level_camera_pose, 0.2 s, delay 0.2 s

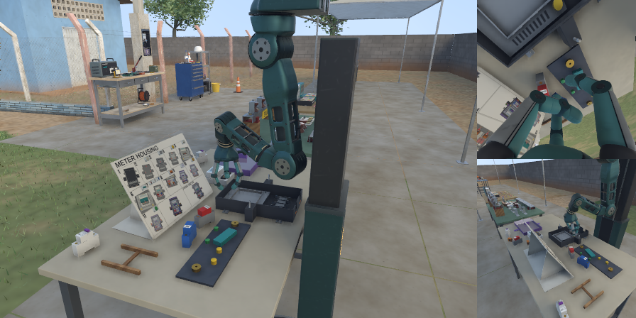R -44 503 1104, 3 97 -24, 9 -24 -97, 37, tips 0 29 106, 22 13 152, -22 13 152. Base. Camera 646, 0 34 94, 100 0 0
R489626526503597476509476403037t500500500i500500500m500500500 B500500500

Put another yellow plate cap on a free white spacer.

R478626507508598481537479409037t500500499
